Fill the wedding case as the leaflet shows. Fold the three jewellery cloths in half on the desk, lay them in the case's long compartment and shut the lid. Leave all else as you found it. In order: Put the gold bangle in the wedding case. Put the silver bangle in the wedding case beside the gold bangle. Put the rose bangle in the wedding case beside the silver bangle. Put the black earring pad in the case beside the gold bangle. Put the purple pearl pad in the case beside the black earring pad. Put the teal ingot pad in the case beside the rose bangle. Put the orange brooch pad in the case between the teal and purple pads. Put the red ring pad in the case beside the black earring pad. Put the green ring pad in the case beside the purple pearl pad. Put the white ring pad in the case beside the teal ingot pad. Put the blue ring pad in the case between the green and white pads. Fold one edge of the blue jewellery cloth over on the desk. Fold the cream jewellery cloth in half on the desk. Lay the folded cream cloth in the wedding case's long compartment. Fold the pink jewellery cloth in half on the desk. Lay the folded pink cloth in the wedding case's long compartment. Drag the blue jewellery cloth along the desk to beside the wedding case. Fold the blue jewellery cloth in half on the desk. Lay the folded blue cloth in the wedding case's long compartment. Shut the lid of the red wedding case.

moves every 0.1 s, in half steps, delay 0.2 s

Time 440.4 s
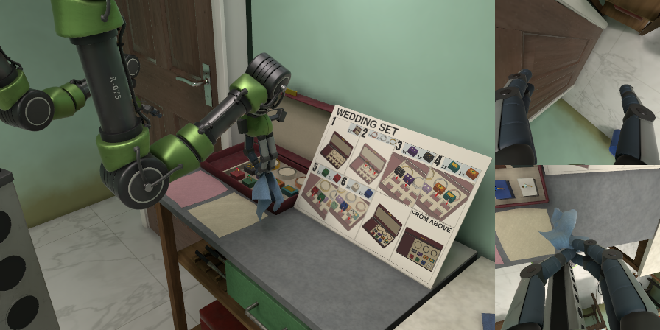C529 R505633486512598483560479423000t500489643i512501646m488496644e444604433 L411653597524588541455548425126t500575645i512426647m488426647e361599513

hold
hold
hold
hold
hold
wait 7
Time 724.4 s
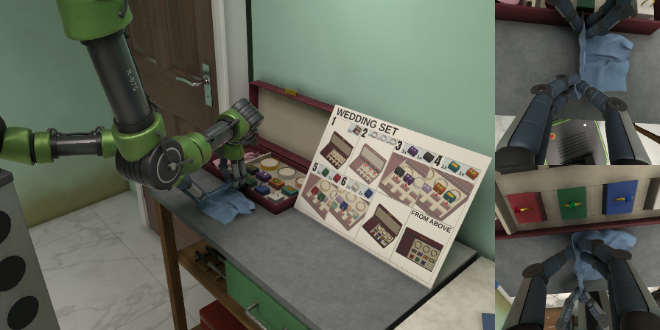C529 R484668531499600498561499421004t500489645i512510646m488510647e449603445 L462668515546581536561500421000t500506646i512495648m488497648e345605486

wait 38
R499502498
R498504499
R498506501
R498508501
R498508501
R498508499
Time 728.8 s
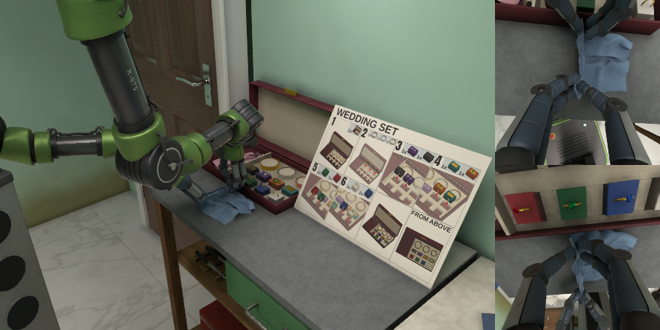C529 R484669531499600499561499421004t500489645i512510646m488510647e449603445 L462668515546581536561500421000t500506646i512495648m488497648e345605486

hold
hold
hold
hold
hold
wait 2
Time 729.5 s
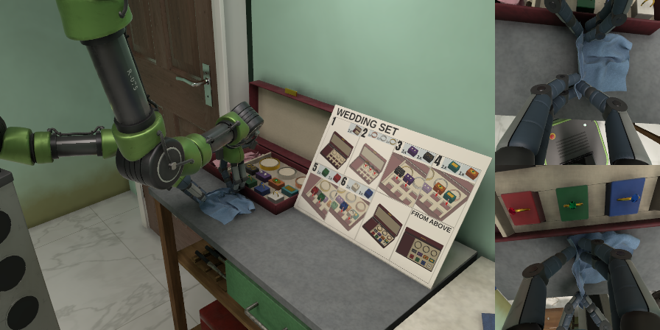C529 R484671531499600499561499421004t500489645i512510646m488510647e449603445 L462668515546581536561500421000t500506646i512495648m488497648e345605486

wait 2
Rt500505500i500496500m500495500
hold
Rt500505500i500495500m500495500
Rt500505500i500495500m500495500
Rt500505500i500495500m500495500
Rt500504500i500497500m500496500
Rt500508496i500494497m500493497
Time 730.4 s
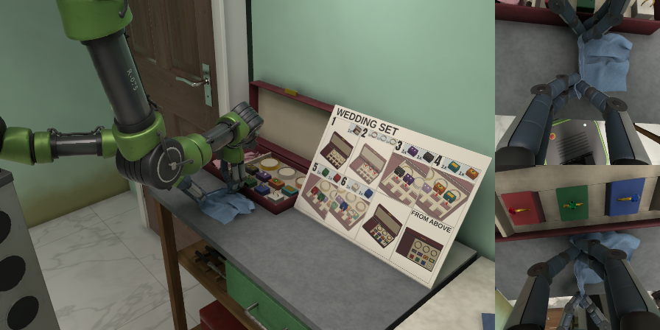C529 R484671531499600499561499421000t500494646i512505647m488506647e449603445 L462668515546581536561500421000t500506646i512495648m488497648e345605486

Rt500514493i500489495m500488494
Rt500518490i500485493m500485492
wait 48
R498492499 L499492498
R497486497 L499486496
R497478497 L499480496
R497476495 L499478496
R497472495 L499476496
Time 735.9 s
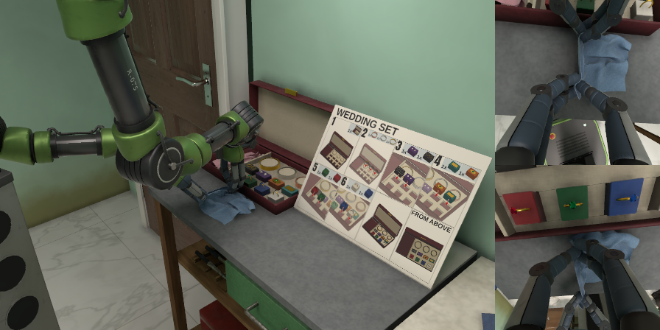C529 R484670531499600499561499421000t500496646i512504647m488504647e449603445 L462668515546581536561500421000t500506646i512495648m488497648e344605486

R497472495 L501474496
R497474497 L501476496
R497480497 L499482496
L499488498
R498494499
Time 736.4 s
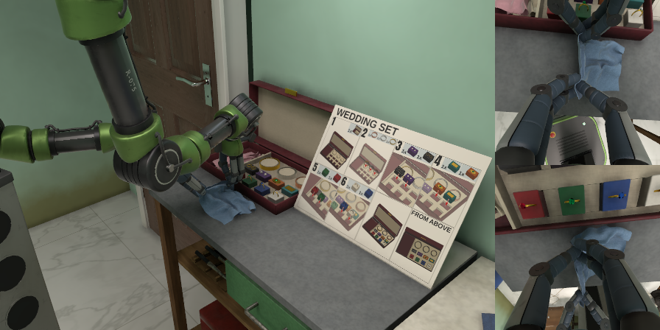C529 R484664530499600499561499421000t500496646i512504647m488504647e448603444 L463663515546581536561500421000t500506646i512495648m488497648e344605486

hold
hold
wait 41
R499492498 L498494499
R499484496 L497486497
R499472496 L498476494
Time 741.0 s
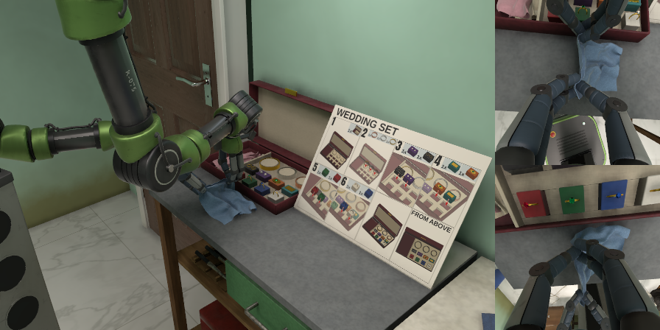C529 R483663530499600499561499421000t500496646i512504647m488504647e448603444 L463661515546581536561500421000t500506646i512495648m488497648e343605486

R498462494 L500468494
R498456494 L500464494
R498454494 L498462494499500502500
R499454496 L498464494
R499456496 L499462496
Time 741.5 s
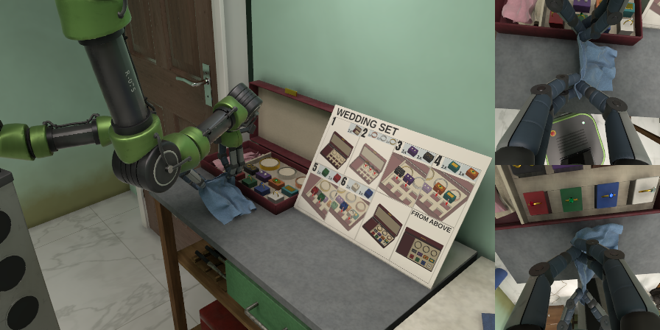C529 R483657529499600499561499421000t500496646i512504647m488504647e448603443 L463656514547581536561500421000t500506646i512495648m488497648e343605486

R498456499 L497462497
R496454499 L495462497
R494454502 L494460500498500501500
R492454502 L494460502499500502500
R493456504 L493460504
